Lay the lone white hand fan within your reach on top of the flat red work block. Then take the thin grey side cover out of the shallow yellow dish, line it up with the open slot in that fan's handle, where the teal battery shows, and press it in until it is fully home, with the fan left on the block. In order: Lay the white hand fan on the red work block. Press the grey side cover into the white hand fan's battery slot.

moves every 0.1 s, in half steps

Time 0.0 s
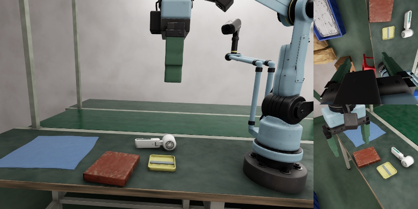C512 R506509341500600500506500600094

R500500500500500500460
R497506511500500500460
R493516527500500500460
R488528551
R482540574500500500460
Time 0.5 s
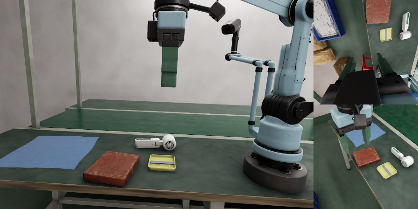C512 R505513348500600500506500600058

R479548590
R477552597
R477552599
R475554599
R477552599
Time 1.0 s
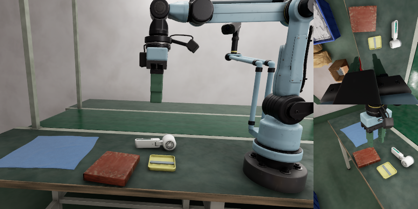C512 R499527372500600499506501600040

R477552599
R475554599
R475554599502502499500
R475552599
R475552599
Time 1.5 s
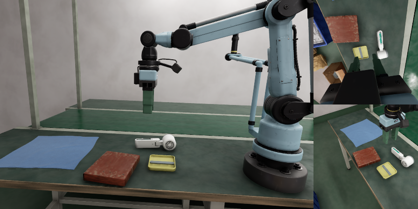C512 R493540398501600500507500600040

R477558592
R479568585
R484576567
R488582545
R495574525
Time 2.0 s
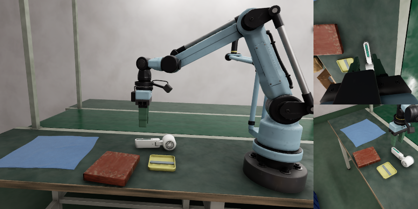C512 R488559415500600500507500600040

R497558509
R499534502
R500516500
hold
hold
R499500498
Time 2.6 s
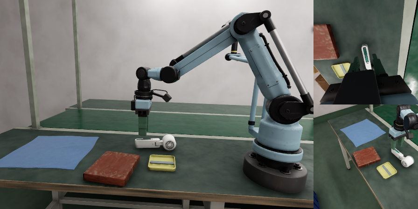C512 R488565415500600500507500600040

R498514501
R498530501
R498542501500498500500
R498544501
R498538501
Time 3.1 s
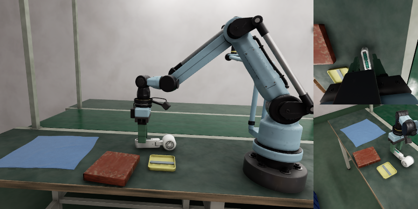C512 R488573415500600500506500600040

R500532500
R500520500
hold
hold
R500498500500500500460
hold
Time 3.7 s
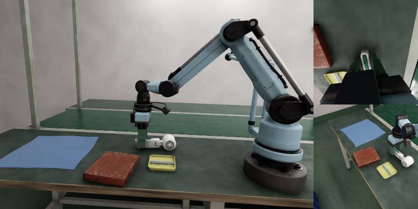C512 R488577415500600500506500600040

hold
hold
hold
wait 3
R500482500500498500500
R499460498500492500500
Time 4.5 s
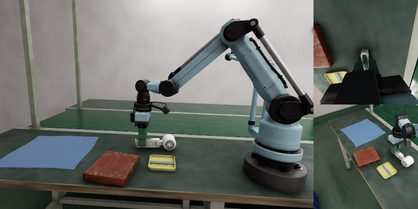C512 R488575415500600500506500600020

R496438493500486500500
R490430480500480500500
R474446454500474500500
R460470428500468500500
R452490414500464500500
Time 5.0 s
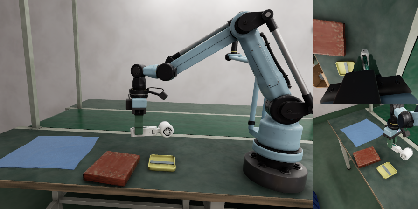C512 R483562407500600500487500599020

R451498412498464501500
R449500411498462501500
R448500409500462500500
R447500407500464500500
R447500405500466500500
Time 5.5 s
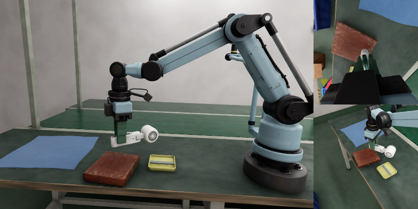C512 R470562384500600500456500590020

R449500411498470501500
R453502420498476501500
R469510445
R483520470501494502500
R493516490
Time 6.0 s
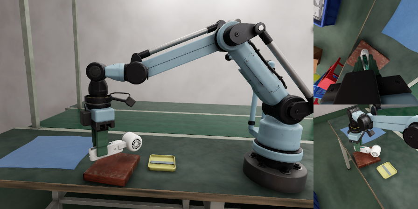C512 R461564368500600500441500581020

hold
R500500500
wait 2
R502514499499500498500
R502526499
R501528502
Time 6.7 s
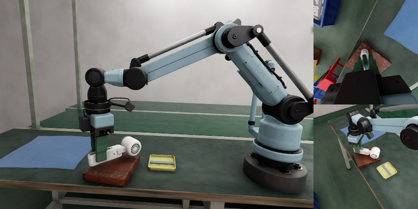C512 R460568367500600500441500580020

R501522502500500500524
R500512500
hold
hold
hold
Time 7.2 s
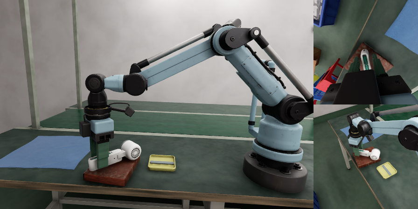C512 R460570367500600500441500580044

hold
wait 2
R500482500
R501462502
R505440503
R514430506500502500484
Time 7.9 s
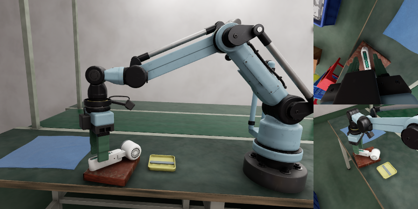C512 R461564367500600500441500580044

R539444513500510500500
R565470522500520500500
R579490527500528500500
R579496527501534498500
R576498525501536498500
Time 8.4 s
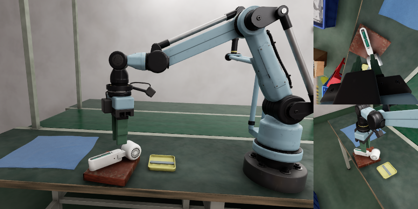C512 R476556372500600500456500590028

R574500524500536500500
R570500525500536500500
R570500525499536498500
R572500525501536498500
R577502527502536499500
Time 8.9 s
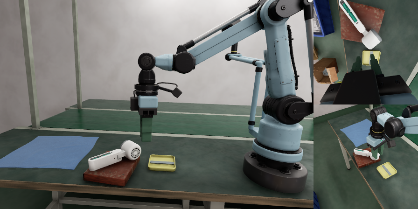C512 R494556379500600500487500599028

R581508528500532500500
R579520529499528498500
R560544520499518498500
R534562511
R514558504
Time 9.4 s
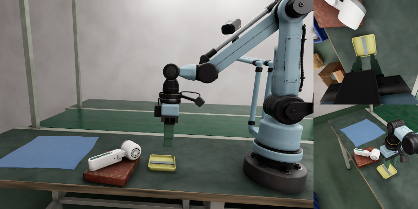C512 R510564384500600500507500600028

R505540503
R500522500
R500512500
hold
R500502500
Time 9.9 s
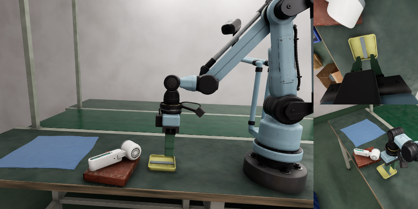C512 R511570385500600500506500600028

hold
hold
R499516498500500500496
R499530498
R499534498
R501530498
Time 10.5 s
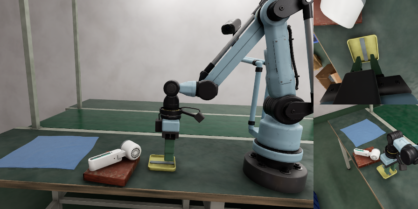C512 R511575384500600500506500600024

R501526498
R500524500
hold
hold
hold
R500502500500500500476
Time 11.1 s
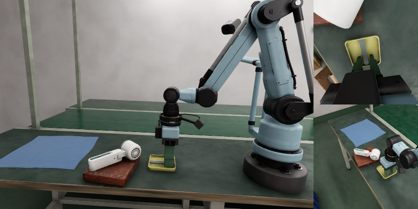C512 R511579384500600500506500600024

hold
hold
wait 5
R500504500
R500506500502500499500
R500506500504500501500
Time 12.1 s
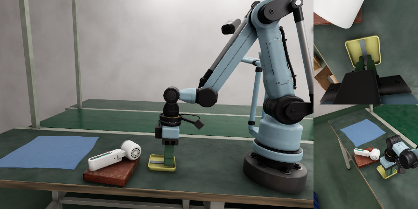C512 R511579384500600500506500600012

R500508500506500500500
R500508500508500500500
R500508500508500500500
R500508500508500500500
hold
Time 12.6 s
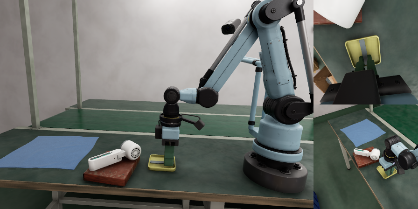C512 R511579384500600504506496600012

hold
hold
R500508500506500500500
hold
hold
hold
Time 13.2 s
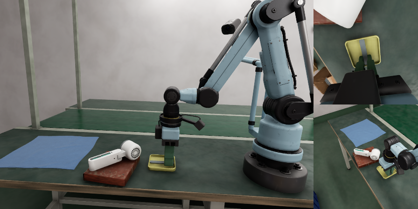C512 R511579384500600505506495600012

R500508500506500500500
hold
hold
hold
R500510500504500501500
hold
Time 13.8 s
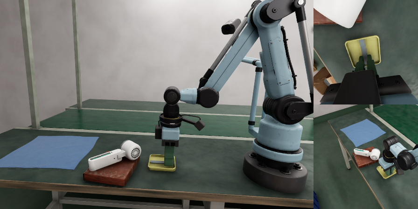C512 R511579384501600507506493600012

R500508500506500500500
hold
hold
hold
R500510500506500500500
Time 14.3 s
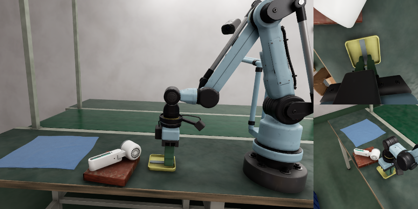C512 R511579384501600508506492599012

hold
hold
hold
R500508500506500500500
hold
hold
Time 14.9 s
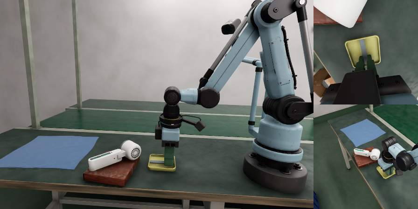C512 R511579384501599510506490599012

hold
R500510500504500501500
R500510500506500500500
hold
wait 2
R500508500506500500500
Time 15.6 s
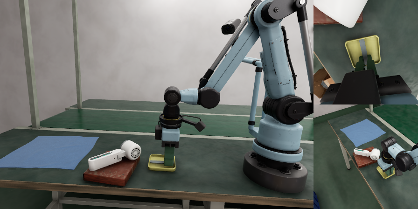C512 R511578384501599511506489599012

hold
hold
hold
R500510500506500500500
hold
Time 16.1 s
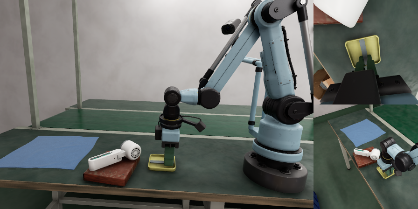C512 R511578384501599514506486599012

hold
hold
R500510500506500500500
hold
hold
R500510500
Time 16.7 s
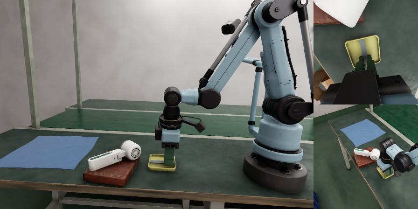C512 R511578384501599515506485599012

R500510500506500500500
hold
hold
hold
R500510500506500500500
hold
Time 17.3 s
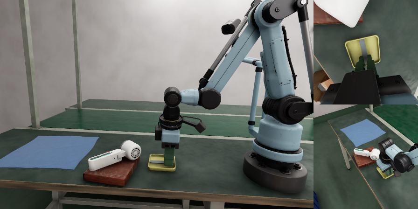C512 R511578384501599517506483598012

hold
hold
R500510500506500500500
hold
hold
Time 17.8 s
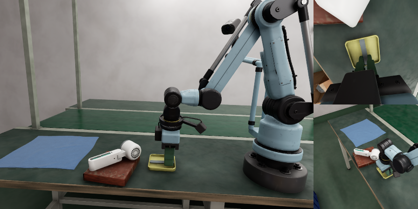C512 R511578384501598519506481598012

R500510500506500498500
hold
R500510500506500500500
hold
hold
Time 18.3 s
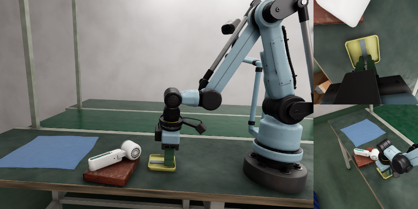C512 R511578384501598520506480598012

hold
R500508500506500500500
hold
hold
hold
R500504500
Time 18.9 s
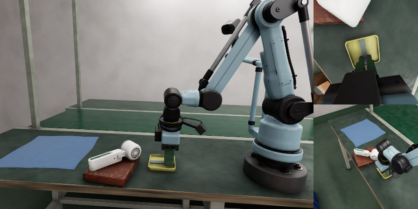C512 R511578384501598522506478597012

R500500500502500499510
R500498500502500499507
R500496500
hold
R500498500500500500500
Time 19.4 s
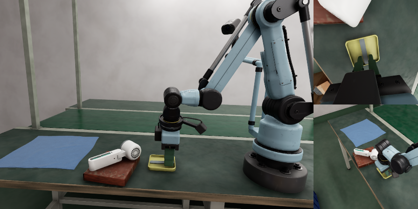C512 R511577384502597523506477597019

R500502500488500501500
R500504500476500503500
R500504500468500503500
R500504500470500503500
R501506502480500502500
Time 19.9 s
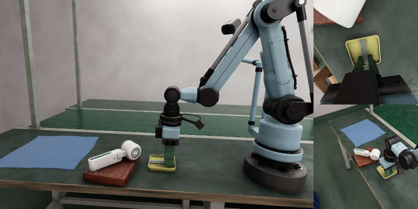C512 R511578384500600502506498600019

R500506500
R500504500
hold
R500502500499500498481
hold
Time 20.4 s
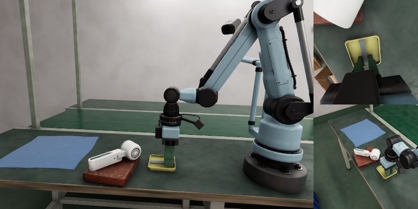C512 R511579384500600500506500600019

hold
hold
hold
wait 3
R500506500498500501500
R500508500496500501500
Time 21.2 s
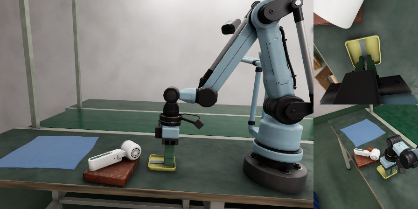C512 R511579384500600499506501600012

R500508500494500502500
R500508500494500500500
R500508500492500500500
hold
hold
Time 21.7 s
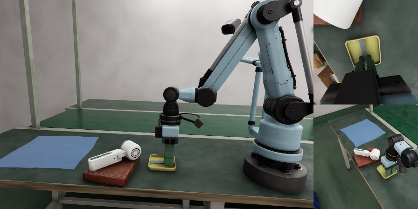C512 R511579384500600496506504600012

R500508500494500502500
hold
R500508500494500502500
R500508500494500502500
hold
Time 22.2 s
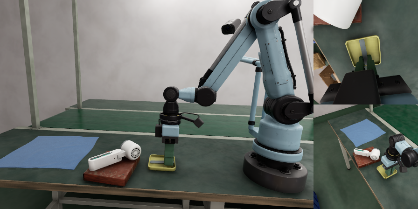C512 R511579384500600494506506600012

R500508500494500502500
R500508500494500502500
R500508500494500500500
R500510500494500500500
R500510500494500502500
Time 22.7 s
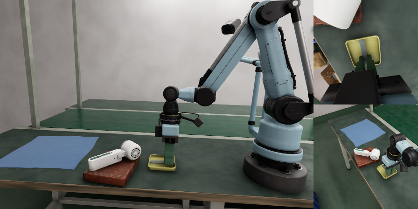C512 R511579384500600492506508599012

R500510500494500502500
R500510500492500502500
hold
R500510500494500500500
R500510500494500500500
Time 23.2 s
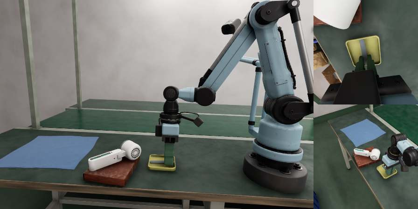C512 R511579384500599490506510599012

hold
R500510500492500500500
hold
R500510500
R500510500494500502500
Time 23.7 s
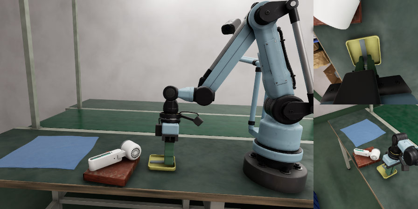C512 R511578384500599487506513599012

hold
R500510500492500502500
hold
R500510500494500500500
R500510500494500500500
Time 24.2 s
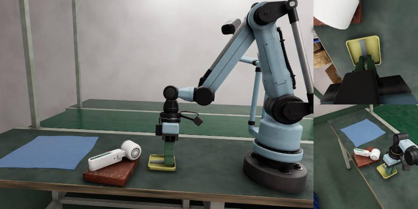C512 R511578384499599485507515599012

hold
R500510500494500500500
R500510500492500500500
hold
R500510500494498502500
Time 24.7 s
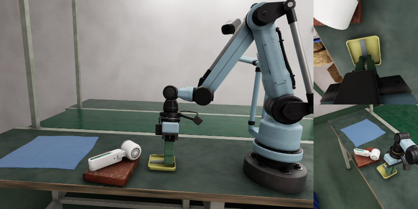C512 R511578384499598482507518598012

R500510500494498502500
hold
R500508500494500500500
R500508500494500500500
R500508500494500502500
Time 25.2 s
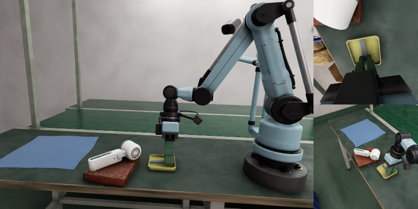C512 R511578384499598480506520598012

R500510500494500502500
hold
hold
R500508500496498501500
R500508500494498500500
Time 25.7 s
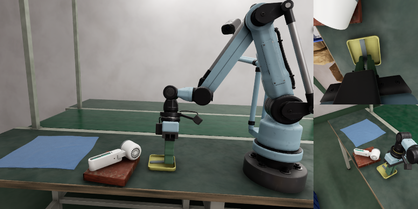C512 R511578384499598478506522597012

hold
R500508500494500502500
R500508500494500502500
hold
R500508500494498500500
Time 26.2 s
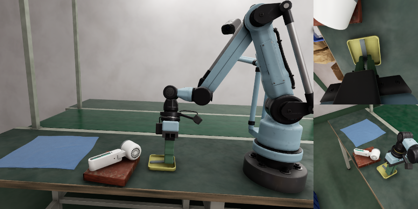C512 R511578384498597475507525597012

hold
hold
hold
R500508500496498501500
R498508501496500501500
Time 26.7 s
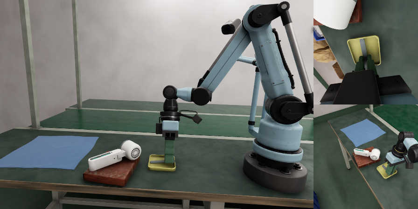C512 R511578384499596472506528596012

R498508501496500501500
hold
R498508501497500503500
hold
R498508501496500501500
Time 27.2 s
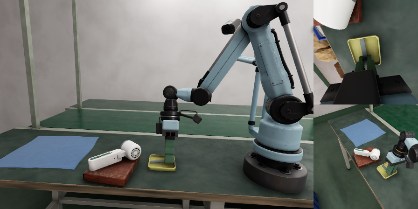C512 R511578384498595470506530595012

hold
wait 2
R498504501
R498498501500500500510
R498496501500500500507
R500494500500500500513
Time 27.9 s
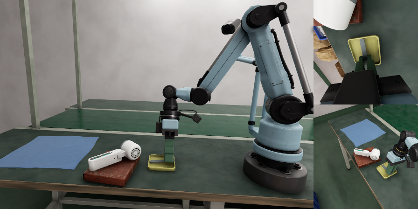C512 R511577384499595469506531595012

R498496501504500499500
R494498500510498497500
R490500501517498495500
R487500500523498493500
R485500500526498490500
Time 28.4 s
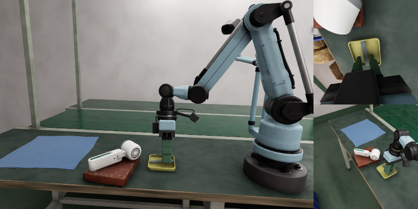C512 R509577384503598481506519598025

R484500501526498490500
R484500503526498490500
R486500502524498491500
R492502500515500494500
R496504499506500498500
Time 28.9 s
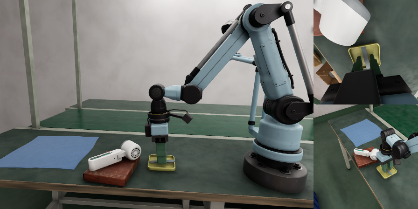C512 R506577384510599499506500600025

hold
hold
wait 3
R501498502
R501498504499498498500
R501500502
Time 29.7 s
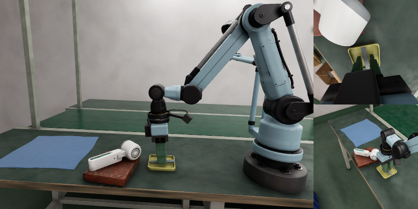C512 R506577385511599499505500600025

R500502500
hold
R500502500
hold
hold
hold
R500500500500500500475
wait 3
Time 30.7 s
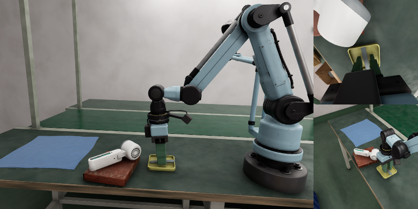C512 R506578385511599499504500600025

hold
hold
hold
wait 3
R500480500500496500500
R500458500500492500500
